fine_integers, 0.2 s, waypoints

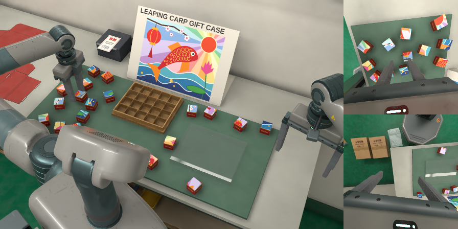R 579 -160 1051, 0 0 -100, -12 99 0, 128. L 363 652 877, 0 0 -100, 92 38 0, 50. Base. Camera -91 -339 1921, 46 47 -75, 71 -70 -1
57857,-15995,105093,1920,-31307,22,12800,36304,65242,87687,-17409,-26108,8,5024,0,0,0

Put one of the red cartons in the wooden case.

57877,-15969,105073,1917,-31307,19,12800,36660,65515,87496,-17412,-26107,11,5025,14,-16,-4
